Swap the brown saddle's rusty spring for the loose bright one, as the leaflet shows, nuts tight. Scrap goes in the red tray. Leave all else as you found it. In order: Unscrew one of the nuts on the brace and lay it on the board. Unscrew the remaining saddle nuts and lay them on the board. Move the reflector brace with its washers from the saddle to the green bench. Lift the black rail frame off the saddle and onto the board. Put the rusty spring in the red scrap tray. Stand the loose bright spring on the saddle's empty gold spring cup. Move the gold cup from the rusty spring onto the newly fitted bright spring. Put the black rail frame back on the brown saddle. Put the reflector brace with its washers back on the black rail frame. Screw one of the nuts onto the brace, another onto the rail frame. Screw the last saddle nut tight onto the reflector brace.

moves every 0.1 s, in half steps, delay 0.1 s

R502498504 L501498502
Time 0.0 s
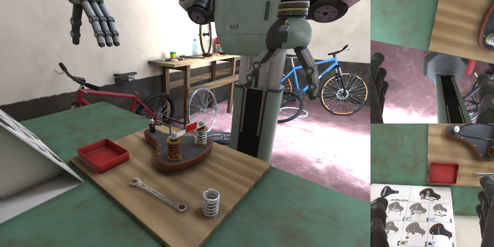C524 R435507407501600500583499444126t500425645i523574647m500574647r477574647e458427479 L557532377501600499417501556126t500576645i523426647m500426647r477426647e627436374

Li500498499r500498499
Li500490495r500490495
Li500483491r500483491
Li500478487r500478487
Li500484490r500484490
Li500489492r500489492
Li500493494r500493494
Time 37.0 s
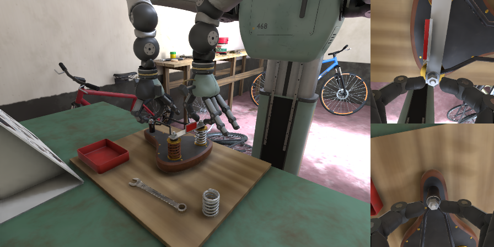C524 R471571418500600500575500566018t500481628i523599632m500517630r477603629e454465480 L512563396500600500435501576017t500519629i523401632m500484630r477398629e564451360

R503498501500552500500t500504501m500496501 L503498501501602502500t500496501m500504501
R503498501500536500500t500505500 L503498501501568502500t500496500
R503498501500516500500t500504500m500499500r500501499 L504498500500528500500t500496500m500505500
R502498499t500504500m500501500 L504500500500508500500t500496500m500499500
L503500501500500500500t500501500m500501499
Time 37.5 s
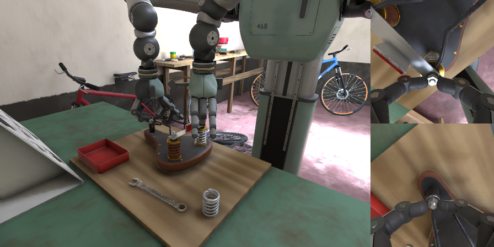C524 R471571418500600500594500534011t500486629i523602629m500514631r477601630e454466481 L512563396500600500502500600009t500515629i523397629m500488631r477398630e563445364

R503498501501492502500t500504500 L503500501500482500500t500499498i500502501m500505497r500501500
R503498501501480502500t500504500 L502500499500458500500t500499498i500505504m500508496r500503503
R503498501500464500500t500500499m500498499 L502498499500430500500i500506505m500507497r500504503
R504498500500452500500t500502498i500498502m500494497r500499500 L503498501500406500500t500498499i500505504m500505498r500502502
R504500500500446500500i500496503r500498502e502488495 L503500501500394500500i500505504r500502501
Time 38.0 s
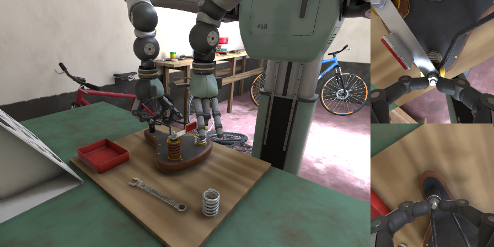C524 R471571418500600500588500547009t500489630i523602629m500515631r477601630e454466481 L512563395500600500474500597008t500515628i523401632m500489630r477402633e564447362

R503500501500444500500i500495504r500497503 L501500502500390500500i500506504r500503503
R503498501500444500500i500495504r500498501 L500498500499390498500r500503502e498530487
R503500501500446500500t500503498r500498501 L500498500499392498500r500504503
R503500501501446502500i500497503r500498501 L500500500499394498500
R503500501501446502500i500496503r500495503 L502500499500394500500t500497498i500502502m500506497r500503502
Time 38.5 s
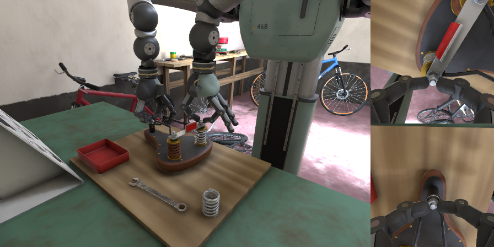C524 R471571418500600500554500584008t500488629i523597633m500514630r477596634e454464480 L512563396500600500405500530008t500514628i523408637m500489630r477406636e564456357

R501500502500452500500i500495504m500495498r500494504 L502500499500402500500i500504503m500507497r500503502
R501500502500460500500r500496503 L502500499500416500500t500497499i500503502m500505498
R501500502500474500500t500501499i500501500m500498499r500501499 L502500499500448500500t500499499i500500499m500502499r500499500e499510498
R501500502500492500500t500499500i500504497m500501500r500504497 L502500499500486500500t500501500i500497498m500499500r500498499
R501500502500520500500 L502500499500540500500i500497498
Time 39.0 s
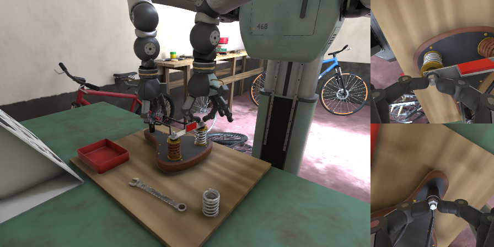C524 R471571418500600500517500599008t500488629i523593637m500513630r477591638e454463480 L512563396500600500412500453008t500514628i523411639m500488630r477409638e565462354

R503500501500544500500i500503497 L502500499500586500500
R503498501500554500500i500502498 L503500501498608501500
R503496501500554500500t500499500i500504497m500502500e501500497 L503498501499610503500t500502500m500499500
R503498501500554500500t500498500m500501500 L503498501501610502500m500499500
R504498498500556500500 L504498500501612502500m500499500e496466520
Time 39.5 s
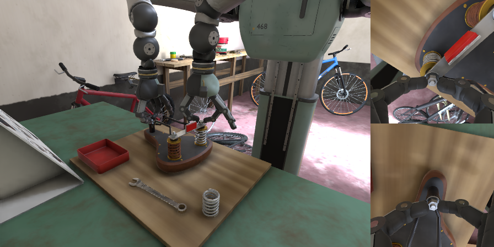C524 R471571418500600500550500587010t500487629i523593637m500515630r477595635e454464480 L512564396500600500402500522011t500515628i523408637m500486631r477407637e565457357

R502498499500556500500i500503497m500499500 L504498500501612502500
R503498501500554500500t500502500i500507494m500499501r500508494 L504498500500610500500t500498501i500489492m500502500r500490492
R503498501498552501500t500505500m500496501 L503500501500610500500t500495501m500505500
R503498501499550503500m500501501 L503498501501602502500
R502498499500534500500t500504500m500501500 L503498501501566502500t500499500m500501500
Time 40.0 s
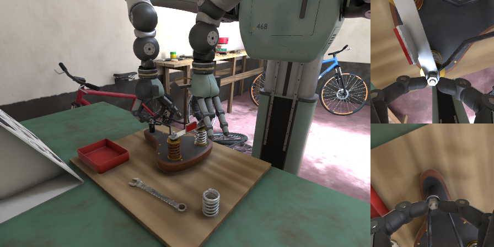C524 R471571418500600500587500550011t500486629i523599632m500515631r477600631e454466481 L512564396500600500471500596011t500515629i523401632m500487631r477401632e564448362

R504500498500516500500t500500499m500497498 L504500500500528500500t500499498m500504497r500499499
R504500498500506500500t500501498i500498501m500493497r500496503 L502500499500508500500t500499498i500503502m500505496r500502501
Ri500496503r500494505 L502500499500500500500t500497498i500504503m500507496r500503503
R503498501500492500500i500496504r500494505 L503500501500482500500i500504504m500505498r500503502
R503498501500480500500i500494505r500494504 L503500501500460500500i500506505r500501501
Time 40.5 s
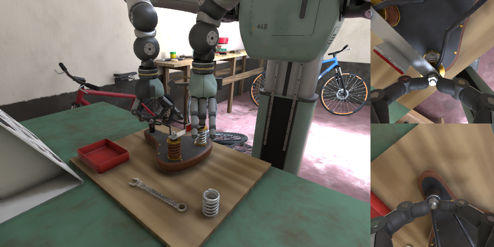C524 R471571418500600500594500535008t500488629i523600631m500514630r477600632e454467481 L512563396500600500501500600008t500514628i523401632m500488630r477402634e563445364

R502500499500464500500i500494505r500494505e503490492 L503498501500430500500i500506505m500506498r500501501
R502500499501452502500t500503498m500494497r500494504 L503498501500406500500r500504503
R502498499501448502500i500495503m500493497r500494504 L503500501500396500500t500496498i500503502r500503502e502528481
R502498499500446500500 L502500499500394500500i500502501m500507496r500503502
R501500502500446500500t500504498i500495503m500492496r500494503 L502500499499394498500t500495498i500503502m500508496r500504502
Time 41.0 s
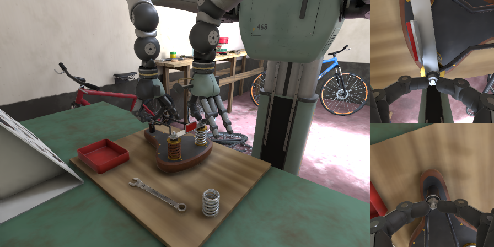C524 R471571418500600500576500565008t500488628i523593637m500513630r477591638e454464480 L512563396500600500437500578008t500514628i523407637m500488630r477406636e564451360

R501500502500446500500t500505497i500493504m500491495r500493504 L502500499499392498500i500505503m500509495r500506504
R501500502503448501500i500493504m500490495r500493504 L502500499500392500500t500494497i500506504m500510495r500507504
R501498502503448501500i500493504r500494503 L502500499500396500500i500506503r500507504
R501498502500452500500i500493504r500495503 L502500499499404498500i500505503r500507504
R503500501500460500500t500504498i500496502m500493497r500497501 L502500499499418498500t500495497i500503501m500508496r500504502e499520494
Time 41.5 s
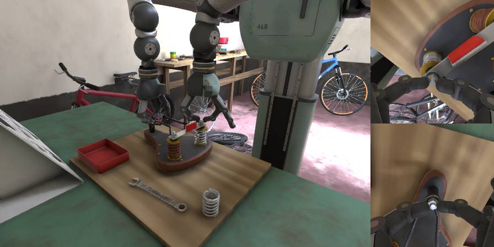C524 R471571418500600500536500593008t500488628i523584642m500513630r477582643e454463480 L512563396499600500400500490008t500514629i523413641m500488630r477413641e565460355

R503500501500474500500t500501499i500501500m500498499r500501500 L502500499500448500500t500498499i500499499m500503499r500499500
R503500501500488500500t500499500i500504498m500501500r500503498 L502500499500478500500t500501500i500497498m500499500r500496498
L502500499500492500500
Rt500499500m500502500r500502499 Lt500502500m500499500
Rt500498500i500501499m500502500 Lt500502500i500499500m500499500
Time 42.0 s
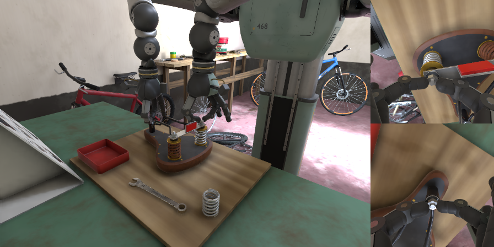C524 R471571418500600500515500599009t500487628i523584642m500513630r477582643e454463480 L512563396500600500414500450009t500514628i523414641m500488630r477414641e565463354

Rt500496500m500504500 Lt500504500m500497500
Rt500491501i500506496m500505500r500506497 Lt500506500i500495497m500493500r500494496
Rt500493501i500512492r500512493 Li500490493m500492500r500490493
Ri500512492r500513491 Li500489492m500495500r500488492
Rt500498500i500510493r500512491 L504498500500502500500i500490492r500490492
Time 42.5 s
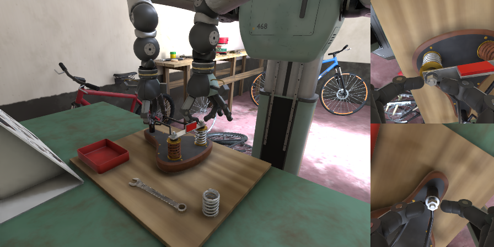C524 R471572418500600500515500599021t500480629i523592637m500518630r477591639e454463480 L512563396500600500414500450021t500520628i523407637m500481630r477407637e565463354

R502498499500516500500i500508494m500501501r500509493 L504498500500534500500i500493494r500493494
R502498499500540500500t500503500i500506495m500500501r500507494 L503498501501578502500t500498501i500495496r500495496
R503498501500554500500t500504500m500496500e500504496 L503498501501606502500t500496501m500504501
R503496501500556500500t500502500m500498499 L503500501501612502500
R502496499500556500500t500499500m500499500 L504500500499612503500m500505500
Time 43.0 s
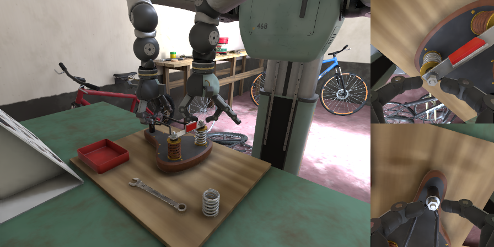C524 R471572418500600500544500590019t500481629i523602630m500518631r477600632e454464480 L512563396500600500400500507020t500519629i523397629m500481631r477397629e565459355

R502498499500554500500t500502500m500498500 L504498500499610503500t500499499m500502498r500501501e496464522
R503498501498554501500t500501499i500499501m500497499r500503497 L503498501501612502500t500502500m500501500
R503498501499556503500t500499500i500501500m500500501r500504496 L502498499500612500500t500501500m500501500
R503498501500556500500t500502500m500498500e500502496 L503498501501612502500t500499499i500501501m500504499r500501501
R502498499500554500500t500504501m500496501 L503498501501608502500t500498500i500500499m500501500r500500499
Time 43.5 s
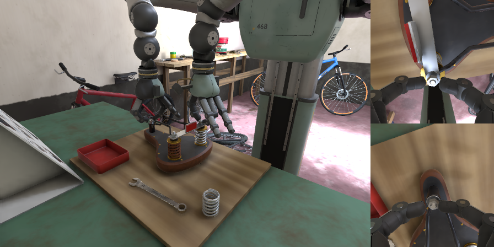C524 R471571418500600500583500556016t500482628i523602629m500516630r477598633e454466481 L512563396500600500457500590016t500518629i523397629m500485630r477398630e564450361

R502498499500540500500m500495500 L504498498501578502500t500495500m500504500
R503498501500522500500t500504500m500500499 L504498500500540500500i500499499m500504501
Rt500504500m500501500 Lt500496500i500498498
R502500499500502500500t500504500 L503500501500502500500t500499500m500499500
R502500499500494500500t500504500 L502500499500488500500t500499499i500498498m500504498r500497497
